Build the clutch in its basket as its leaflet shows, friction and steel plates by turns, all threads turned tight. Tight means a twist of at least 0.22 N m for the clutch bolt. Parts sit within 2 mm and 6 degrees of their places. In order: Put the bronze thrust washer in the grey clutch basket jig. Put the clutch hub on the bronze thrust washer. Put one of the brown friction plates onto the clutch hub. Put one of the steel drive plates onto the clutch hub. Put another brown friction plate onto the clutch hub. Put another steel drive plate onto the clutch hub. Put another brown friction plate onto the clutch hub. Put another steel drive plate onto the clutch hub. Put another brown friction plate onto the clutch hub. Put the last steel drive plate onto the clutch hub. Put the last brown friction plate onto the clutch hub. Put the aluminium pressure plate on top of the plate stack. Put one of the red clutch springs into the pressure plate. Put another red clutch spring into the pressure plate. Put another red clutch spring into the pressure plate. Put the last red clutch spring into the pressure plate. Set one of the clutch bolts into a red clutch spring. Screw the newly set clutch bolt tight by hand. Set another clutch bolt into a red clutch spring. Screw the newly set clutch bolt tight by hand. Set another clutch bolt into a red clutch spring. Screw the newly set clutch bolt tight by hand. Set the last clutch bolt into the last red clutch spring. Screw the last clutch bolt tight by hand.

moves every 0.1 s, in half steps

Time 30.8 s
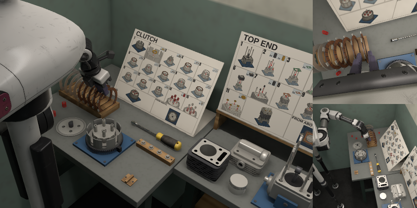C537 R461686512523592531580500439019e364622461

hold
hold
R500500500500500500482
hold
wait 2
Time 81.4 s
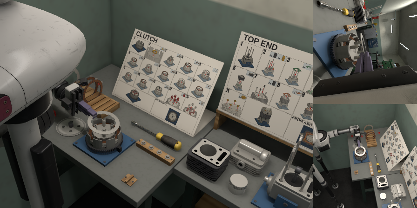C537 R458686475579517440514401490001e363680434

hold
R503506500
R503514500
R503524500
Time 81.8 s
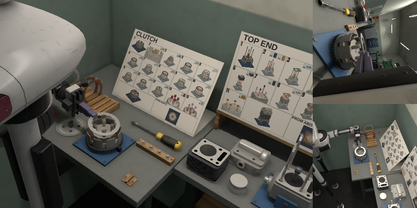C537 R458688475578517440514402490001e363680434

R503528500
R502524501
R500516500500500500510
R500506500500500500507
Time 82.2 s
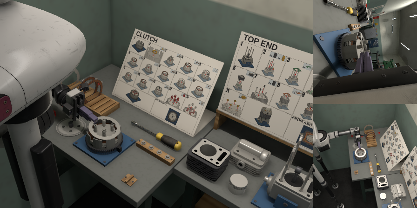C537 R459693475578517440514401490001e364682434

R500502500
hold
R499502502
R487498511
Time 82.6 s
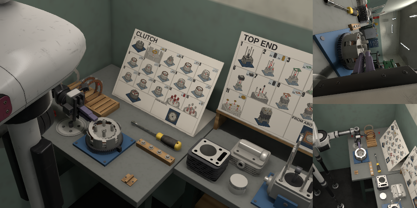C537 R459693475578517440514401490006e364682434

R474490519
R472480522e490480510
R478474516
R489480509
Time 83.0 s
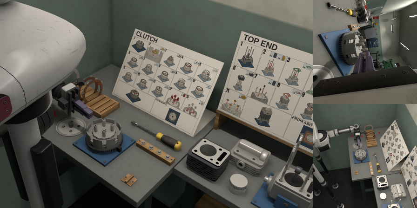C537 R454689479578517440514402490006e363679435

hold
hold
R500500500
R499500502502500501512
R497498508507498505500
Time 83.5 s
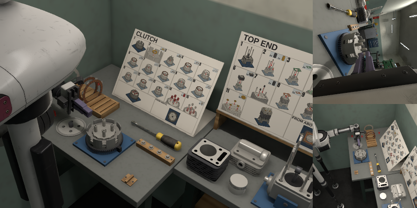C537 R453688479578518441514402489006e362678436

R494496518515496510500
R492492536526494521500
R488488551537492531500
R485486563546488538500e472418532
